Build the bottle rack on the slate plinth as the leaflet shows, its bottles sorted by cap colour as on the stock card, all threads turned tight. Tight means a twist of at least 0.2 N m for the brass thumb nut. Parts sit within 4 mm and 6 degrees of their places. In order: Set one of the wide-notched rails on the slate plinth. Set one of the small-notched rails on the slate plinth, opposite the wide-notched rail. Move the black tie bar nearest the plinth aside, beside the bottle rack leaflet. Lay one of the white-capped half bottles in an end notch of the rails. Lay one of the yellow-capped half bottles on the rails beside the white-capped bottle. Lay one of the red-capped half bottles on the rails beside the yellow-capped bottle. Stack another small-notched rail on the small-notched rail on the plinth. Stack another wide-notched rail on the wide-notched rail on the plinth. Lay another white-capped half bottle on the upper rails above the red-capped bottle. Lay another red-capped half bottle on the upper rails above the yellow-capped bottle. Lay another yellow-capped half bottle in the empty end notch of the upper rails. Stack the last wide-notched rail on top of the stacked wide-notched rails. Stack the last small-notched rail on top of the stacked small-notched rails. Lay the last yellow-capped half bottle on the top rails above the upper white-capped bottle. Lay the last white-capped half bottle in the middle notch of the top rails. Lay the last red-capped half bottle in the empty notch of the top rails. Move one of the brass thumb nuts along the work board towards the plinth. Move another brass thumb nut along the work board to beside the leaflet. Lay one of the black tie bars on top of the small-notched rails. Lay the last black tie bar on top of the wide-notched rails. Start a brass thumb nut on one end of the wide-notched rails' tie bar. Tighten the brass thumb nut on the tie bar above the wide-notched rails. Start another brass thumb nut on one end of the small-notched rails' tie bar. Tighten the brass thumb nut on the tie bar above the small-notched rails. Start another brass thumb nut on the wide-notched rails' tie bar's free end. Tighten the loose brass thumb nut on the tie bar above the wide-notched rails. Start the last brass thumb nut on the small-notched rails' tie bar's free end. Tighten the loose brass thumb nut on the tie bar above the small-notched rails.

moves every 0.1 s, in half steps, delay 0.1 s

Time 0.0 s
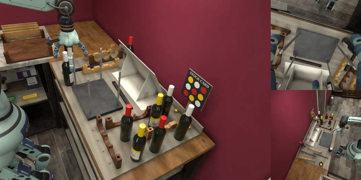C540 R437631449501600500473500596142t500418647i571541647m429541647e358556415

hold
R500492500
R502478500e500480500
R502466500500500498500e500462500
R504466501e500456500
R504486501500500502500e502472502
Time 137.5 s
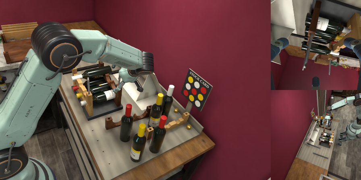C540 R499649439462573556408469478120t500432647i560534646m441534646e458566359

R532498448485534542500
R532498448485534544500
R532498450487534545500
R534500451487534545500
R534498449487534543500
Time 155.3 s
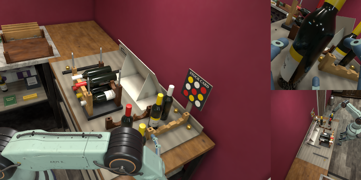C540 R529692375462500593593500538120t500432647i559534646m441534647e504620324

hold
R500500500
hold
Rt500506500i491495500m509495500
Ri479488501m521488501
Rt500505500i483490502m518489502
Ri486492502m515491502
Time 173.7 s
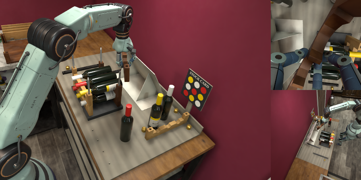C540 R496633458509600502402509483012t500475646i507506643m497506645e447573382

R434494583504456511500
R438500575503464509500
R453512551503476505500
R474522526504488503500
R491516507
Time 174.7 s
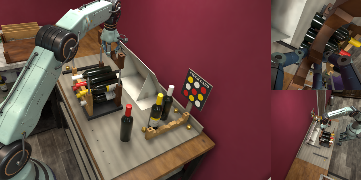C540 R480636476501600506412504452012t500475646i507506643m497506645e445581393

R499524504490500496500
R499524506492500497500
R500516502
R500510498
R500510498
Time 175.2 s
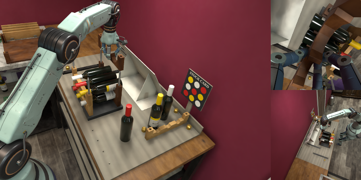C540 R480641477502600501412503452012t500475646i507506643m497506645e445584396

R500512500
R500516500
R500526500
R500538500
R500556500
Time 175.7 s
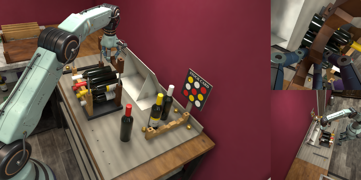C540 R480646477502600501412503452012t500475646i507506643m497506645e445584396

R500568500
R500570500
R500564500
R500550500
R500534498
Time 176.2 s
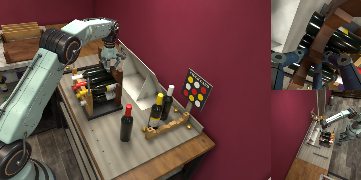C540 R480664477502600501412502452012t500475646i507506643m497506645e446586397

R500514500
hold
R500500500m531477465
hold
Rt500526487i476485480m525481475
Rt500509497i491494495m510493494
R500498500t500499500i501500500m499500500
Rt500497500i503501500m498501500
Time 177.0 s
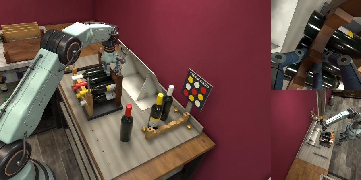C540 R480667477502600501412503452013t500474646i508507644m497507646e446586397

R500496500t500496500i504502500m496502500
R500494500t500484500i518509502m476511501
R500490500t500477500i525513503m466516500
R498474500t500486499i522511502m473512500
R500456500500502500500t500499500m486506500
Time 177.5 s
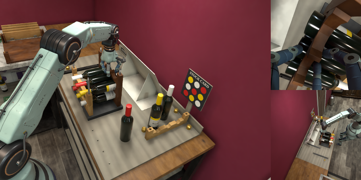C540 R480665477502600501412503452060t500453647i528517646m471519647e446585397

R509438495502508502500t500505500i506503500
R520430491504518503500m499500500
R532442487507534505500
R541460486509548507500
R540476488509554509500
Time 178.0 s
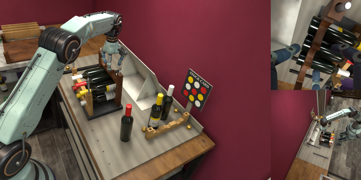C540 R485649475500600505405502469070t500457647i537521646m463522647e448582393

R538482488507556509500
R536486487507554509500
R536486487507554509500
R538488488507554509500
R538490490506556511500
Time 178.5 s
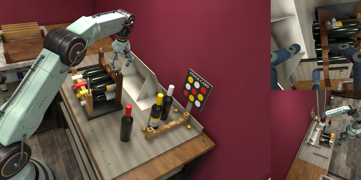C540 R495645472496599513402493520070t500457647i537521646m463522647e453582389

R538490488506556511500
R537492484506554511500
R539492482504556511500
R542492480504556511500
R542494478504554511500
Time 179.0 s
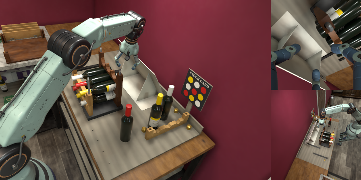C540 R506642468495598521427482566070t500457647i537521646m463522647e458581384

R542494476504554513500
R543494474502556512500
R544494475502556512500
R545494473502556512500
R545496471504554511500
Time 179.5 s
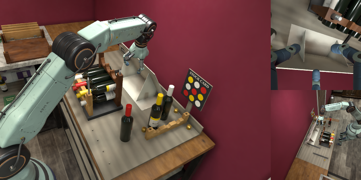C540 R518640462496596527472473592070t500457647i537521646m463522647e462580380

R545496471504554511500
R545498471504556513500
R545502473504554513500
R547502471504554513500
R545502469504554513500
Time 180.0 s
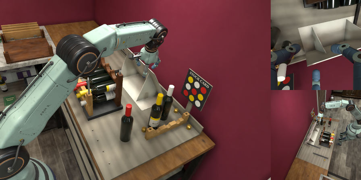C540 R532640453500595532529469591070t500457647i537521646m463522647e466580375

R545504469504556513500
R547506471504556513500
R545510471506554513500
R547510469506554513500
R547510469506554513500
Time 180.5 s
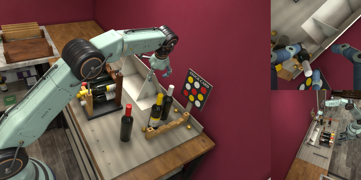C540 R544642445506594535574472562070t500457647i537521646m463522647e471581371

R545512469506554513500
R546514467508556513500
R546514467508556513500
R546516467506554513500
R545518469506554511500
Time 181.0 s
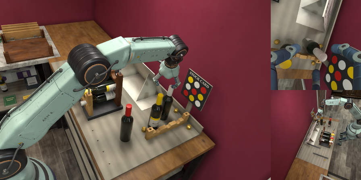C540 R556645437511592537596480520070t500457647i537521646m463522647e475584368

R544520466508554511500
R542526462508554513500
R538530462506554513500
R536538465506554513500
R532546466506554515500
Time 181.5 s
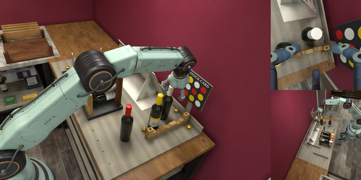C540 R567652428519592535595493469070t500457647i537521646m463522647e480587365

R527560468505554517500
R521570469505554517500
R511584469503550519500
R499596469501546520500
R488604472499538520500
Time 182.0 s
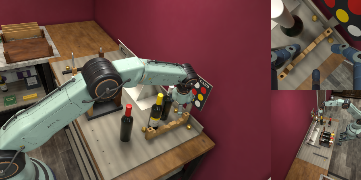C540 R573674418518594529566510425070t500457647i537521646m463522647e485593364

R485598477497528518500
R491580491498516510500
R498562502499506506500
R501534504
R502512502498500500500
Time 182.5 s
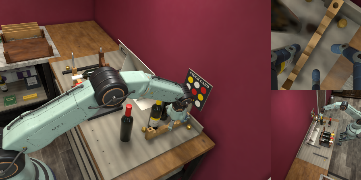C540 R571693415513596525553515417070t500457647i537521646m463522647e489601365

hold
hold
R501518504t500505500i496497500m504497500
R504536511502500500500
R506546513t500505500i496498500m504497500
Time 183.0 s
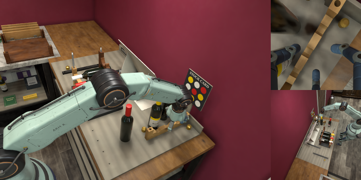C540 R571696416513596525553514417065t500459647i535520646m465521647e490604366

R508542513t500505500i496498500m504497500
R506542511t500505500i496498500m504497500
R504536511t500505500i496498500m504498500
R503528509t500505500i496498500m504498500
R503520507t500505500i496498500m504498500
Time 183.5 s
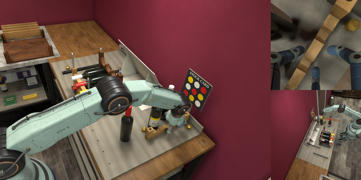C540 R572707419513596526553515417051t500467647i529517646m471517647e493612368

R502512502t500505500i496498500m504498500
Rt500505500i496498500m504498500
Rt500505500i496498500m504498500
Rt500505500i496497500m504498500
Rt500500499i496497500m504497500
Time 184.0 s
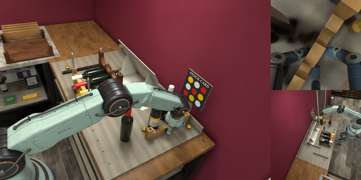C540 R573709420513596526553515417037t500474647i523514646m477514647e493613369

Rt500498500i496497500m504497500
Ri496497500m504497500
Ri496497500m505498500
Ri496497500m505498500
Ri495497500m505497500
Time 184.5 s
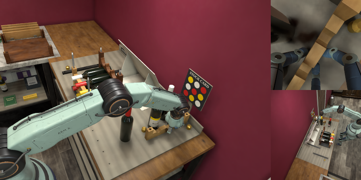C540 R573709420513596526553515417029t500473647i518510647m483510647e493613369

Ri495497500m505497500
Ri495497500m505497500
Ri495497499m505496499
Ri494496499m506496499
Ri495496499m505496499
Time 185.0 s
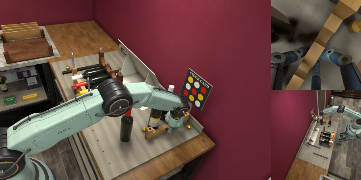C540 R573709420513596526553515417022t500472647i512508647m489507647e493613369

Ri495496499m505496499
Ri495496499m505496499
Ri495496499m505496499
Rt500504499i498498499m502498499
Rt500517494i484490489m516490489
